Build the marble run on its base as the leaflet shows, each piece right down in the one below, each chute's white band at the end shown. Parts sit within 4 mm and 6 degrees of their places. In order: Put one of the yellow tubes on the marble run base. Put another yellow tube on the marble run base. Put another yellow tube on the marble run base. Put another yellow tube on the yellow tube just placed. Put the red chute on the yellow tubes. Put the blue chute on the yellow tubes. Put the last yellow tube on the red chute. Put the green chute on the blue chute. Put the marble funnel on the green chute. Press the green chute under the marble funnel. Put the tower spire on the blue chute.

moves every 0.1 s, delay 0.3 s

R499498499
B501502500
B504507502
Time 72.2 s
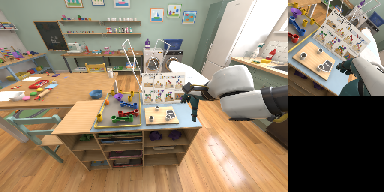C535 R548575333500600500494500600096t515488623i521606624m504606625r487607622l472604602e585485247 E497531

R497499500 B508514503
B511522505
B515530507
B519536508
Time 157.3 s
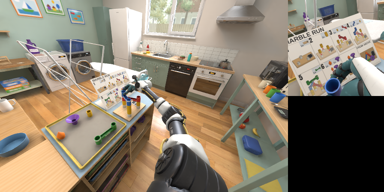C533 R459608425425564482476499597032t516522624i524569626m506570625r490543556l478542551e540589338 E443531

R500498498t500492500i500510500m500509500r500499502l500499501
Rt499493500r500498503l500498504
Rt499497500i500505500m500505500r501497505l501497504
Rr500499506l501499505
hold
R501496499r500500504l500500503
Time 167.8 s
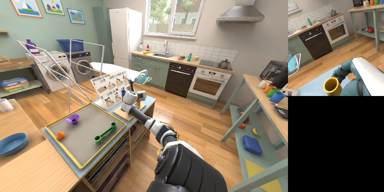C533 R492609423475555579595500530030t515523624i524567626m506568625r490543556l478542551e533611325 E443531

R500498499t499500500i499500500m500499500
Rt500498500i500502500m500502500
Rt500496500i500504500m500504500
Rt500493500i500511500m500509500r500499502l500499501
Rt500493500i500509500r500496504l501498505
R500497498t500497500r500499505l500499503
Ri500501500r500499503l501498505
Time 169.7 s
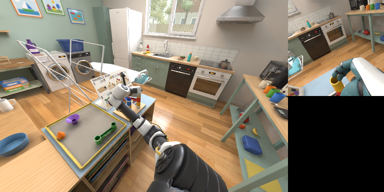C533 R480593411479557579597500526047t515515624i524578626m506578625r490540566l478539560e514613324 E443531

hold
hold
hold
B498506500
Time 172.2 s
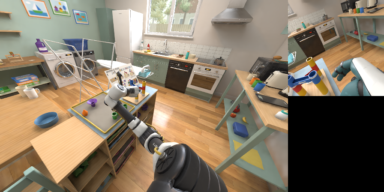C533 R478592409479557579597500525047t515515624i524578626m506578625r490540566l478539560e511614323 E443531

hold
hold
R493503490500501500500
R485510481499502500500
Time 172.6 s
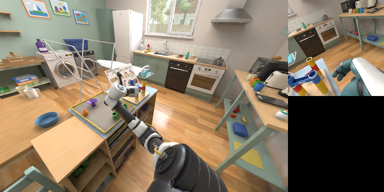C533 R478592409479557579597500525047t515515624i524578626m506578625r490540566l478539560e511614323 E443531

R473520469499503500500
R466525461499504500500
R461530456499504500500
R461531456499504499500
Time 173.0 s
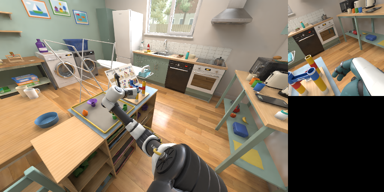C533 R472598401482558579597500522047t515516624i524578626m506578625r490540566l479539560e504617317 E443531

R462533457500503499500
R464534460500503500500
R468533468499503500500
R473531476499503500500
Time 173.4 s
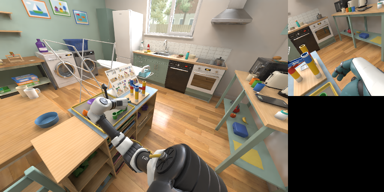C533 R459609387486559579598500518047t515516624i524578626m506578625r490540566l479539560e490624300 E443531

R481527486
R488521494500501501500
R495512499
hold
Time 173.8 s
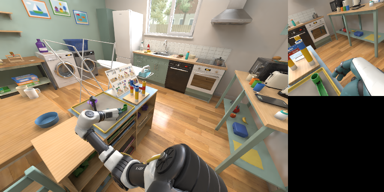C533 R448622377489560579599500514047t515516624i524578626m506578625r490540566l478539560e483625289 E443531

hold
hold
R500504504
R499511511
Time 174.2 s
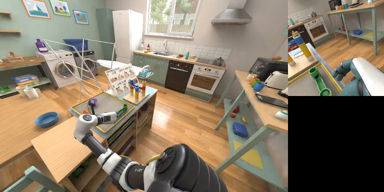C533 R447625377489560579599500514047t515516624i524578626m506578625r490540566l478539560e483626288 E443531

R498519517
R497521518499500499500
R498521517
R498519515
R499515510
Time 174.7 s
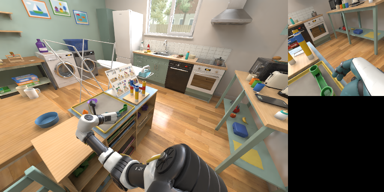C533 R446632383489560579599500514047t515516624i524578626m506578625r490540566l478539560e483625292 E443531

R500510506
R500504502
hold
hold
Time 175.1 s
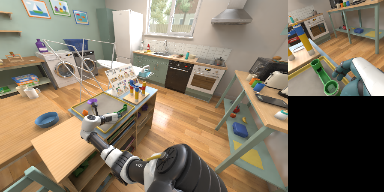C533 R446638388490561579599500513047t515516624i524578626m506578625r490540566l478539560e483623294 E443531

hold
Rt500505500i500494500m500495500
hold
Rt500505500i500494500m500495500
Rt500504500i500494500m500495500
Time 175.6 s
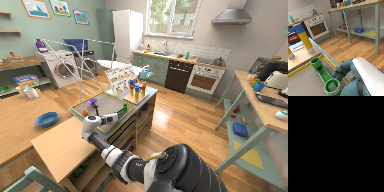C533 R446639388489561579599500514046t515516624i524577626m506577625r490540566l478539560e483623295 E443531

Rt500504500i500494500m500495500
Rt499504500i500494500m500495500
Rt499499500i500499500m500495500
Rt500501500i500497500m500499500
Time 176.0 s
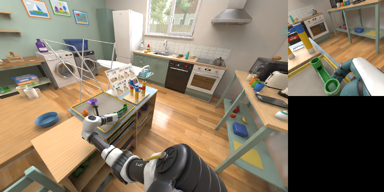C533 R446639388489561579599500514033t516521625i524569626m506570625r490540566l479539560e483623295 E443531

Rt500508498i499494498m500497498l500500499
Rt501516497i499491498m500495498r500500497l501500497
Rt501520495i499490497m500493497
Rr500500497
Ri498490497m499492497r500500497l501500498
Rt502518496l501500498
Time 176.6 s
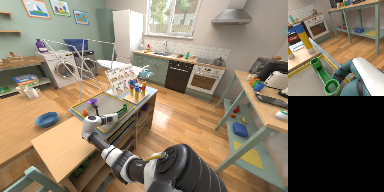C533 R446639388489561579599500514030t515522624i524567626m507568625r490540564l479539558e483623295 E443531

Rr500500497l500500498
Rr500500497l500500498
hold
R500497499m500493498r500501497l500501498
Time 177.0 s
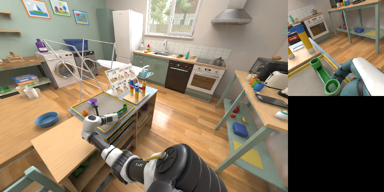C533 R446639388489561579599500514029t515523624i524567626m506567625r490540561l479539555e483623295 E443531

R500489499501498500500
R499481498501493500500
R496475496500483500500r499501499l500501499
R492475493500474500500
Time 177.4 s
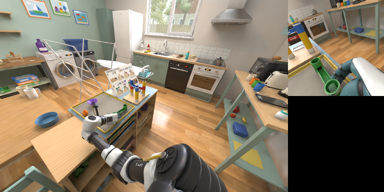C533 R445638388489561579599500514029t515523624i523567626m506567625r490541557l479540552e483623295 E443531

R488475489500469500500
R486474486501467500500r500502499l500501499
R485473484501467500500
R486473482500467501500
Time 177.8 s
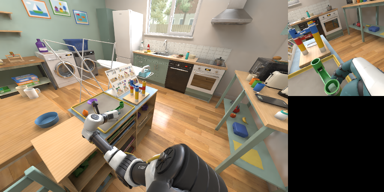C533 R442630386467561572591500542029t515523624i523567626m506567625r490542556l478541552e490628291 E443531

R487473480500467500500
R488473478500467500500
R489473476501467500500
R490473475500467501500
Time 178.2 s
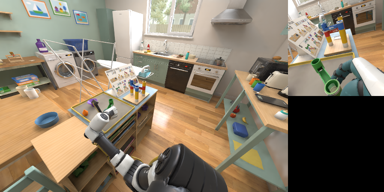C533 R435620379439561551564501576029t515523624i523567626m506567625r490543556l478542551e499632289 E443531

R492475475500468500500
R494476475500469500500
R496477475500471500500
R497478474500472500500
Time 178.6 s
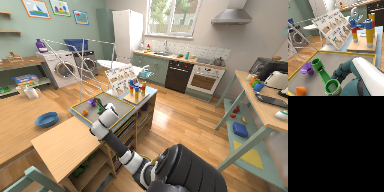C533 R430610369423560521527500596029t515523624i523567626m506567625r490543556l478542551e509632294 E443531

R498478474500472500500
R499479473500473500500
R500478473499473500500
R501479472499473500500
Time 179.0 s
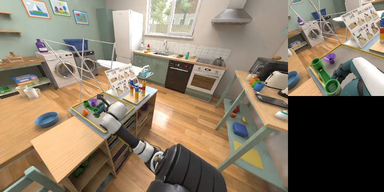C533 R429603358421560492489499599029t515523624i523567626m506567625r490543556l478542551e524627307 E443531

R502480472499473500500
R503481472499474500500
R503481474500475500500
R503482476500477500500
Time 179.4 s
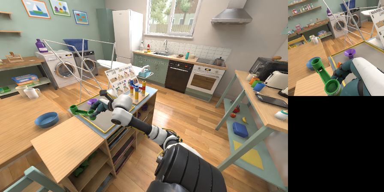C533 R429595346429560464455500589029t515523624i523567626m506567625r490543556l478542551e542609324 E443531

R503483477500478500500
R504484478499479500500
R504484478499478500500
R505484477500477500500
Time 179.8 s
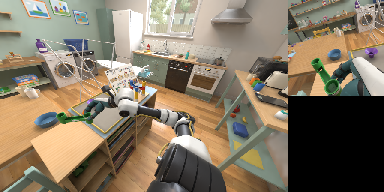C533 R431589336444561444429500570029t515523624i523567626m506567625r490543556l478542551e553586334 E443531

R506484476500474500500
R506485475500473500500t501519495
R505488479500474500500
R503491485500478500500
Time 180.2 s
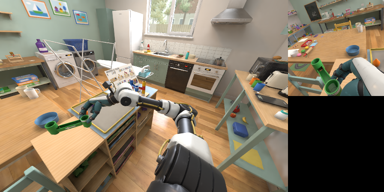C533 R434584326464561429411500546029t515523624i523567626m506567625r490543556l478542551e550582337 E443531

R501495493500487500500
R500497497500494500500
hold
hold
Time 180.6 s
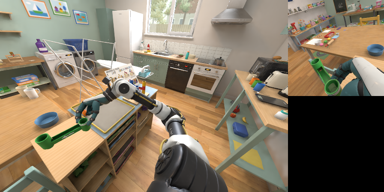C533 R437581320485561422402500519029t515523624i523567626m506567625r490543556l478542551e537592337 E443531

hold
B500499500
B501496500
B502491500
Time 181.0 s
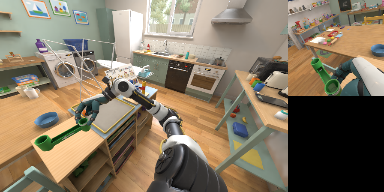C533 R437581320486561422402500517029t515523624i523567626m506567625r490543556l478542551e536592337 E443531

B503485500
B504480500
B504476500
B505471500
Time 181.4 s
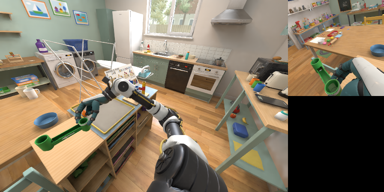C533 R437581321486561422402500518029t515523624i523567626m506567625r490543556l478542551e537592338 E443531

B506466500
B508462499
B508458499
B509454500
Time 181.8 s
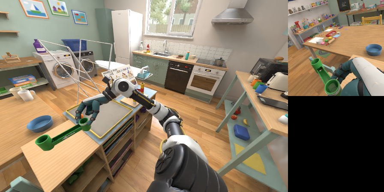C533 R437581321486561422402500518029t515523624i523567626m506567625r490543556l478542551e537592338 E443531

B509451500
B510447500
B511444499
B511441500
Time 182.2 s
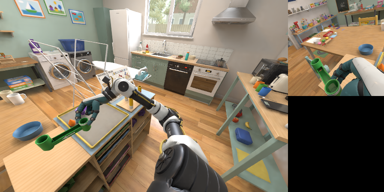C533 R437581320486561422402500518029t515523624i523567626m506567625r490543556l478542551e536592335 E443531

B512439500
B512437500
B512436499
B512434499
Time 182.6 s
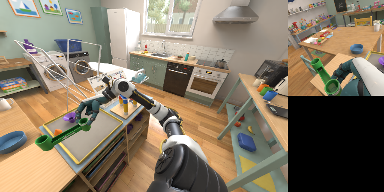C533 R437581320486561422402500518029t515523624i523567626m506567625r490543556l478542551e537592338 E443531

B513434500
B513435500
B513434500
B512434499
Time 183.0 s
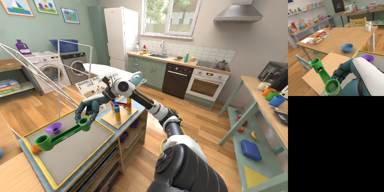C534 R437581320486561422402500518029t515523624i523567626m506567625r490543556l478542551e536592337 E443531

B512435499
B512437500
B512438500
B511441500
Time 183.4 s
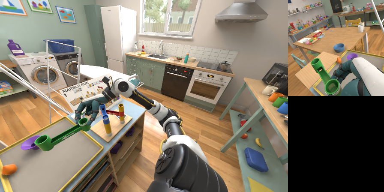C534 R437581320486561422402500518029t515523624i523567626m506567625r490543556l478542551e536592337 E443531

B511443499
B510445499
B510449500
B509452500
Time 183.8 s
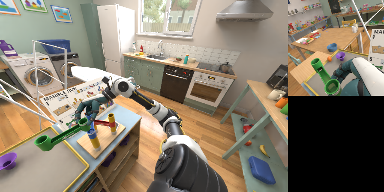C534 R437581320486561422402500518029t515523624i523567626m506567625r490543556l478542551e536593337 E443531

B508456500
B507460500
B507464500
B506469499
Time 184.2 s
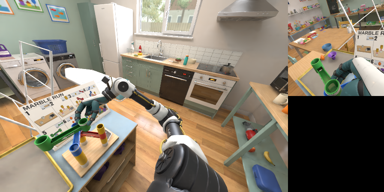C534 R437581320486561422402500518029t515523624i523567626m506567625r490543556l478542551e536593336 E443531

B506472500
B504478500
B503483500
B502488500
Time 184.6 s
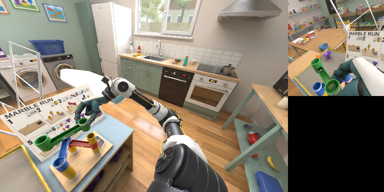C534 R437581320486561422402500518029t515523624i523567626m506567625r490543556l478542551e536593337 E443531

B502493500
hold
hold
hold
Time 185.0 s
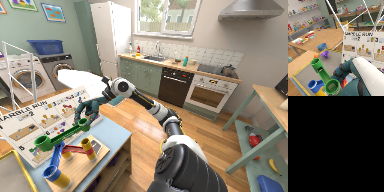C534 R437581320486561422402500518029t515523624i523567626m506567625r490543556l478542551e536593336 E443531

hold
hold
E505500
E526500
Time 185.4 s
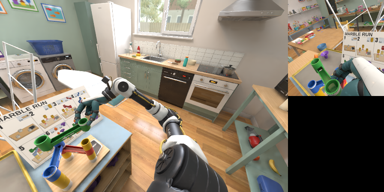C533 R437581320486561422402500518029t515523624i523567626m506567625r490543556l478542551e536593337 E443531

E558500
E593500
E618500
E626500
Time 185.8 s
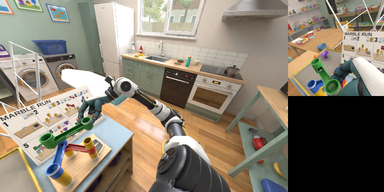C534 R445581325480561423403500526029t515523624i523567626m506567625r490543556l478542551e545592333 E447531

E615500
E588500
hold
hold
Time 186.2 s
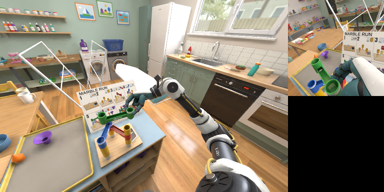C535 R496580338446561442427500568029t515523624i523567626m506567625r490543556l478542551e589592298 E475531

hold
hold
hold
hold
